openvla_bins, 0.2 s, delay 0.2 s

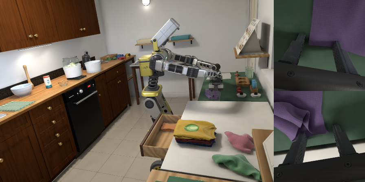R 669 57 1749, 10 94 33, 93 2 -37, 49. L 752 -22 1952, 13 94 31, -93 1 37, 52. Base. Camera 1501, -14 -94 -31

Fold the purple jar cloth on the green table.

129 131 130 128 128 128 113 128 128 128 128 128 128 120 128 128 128
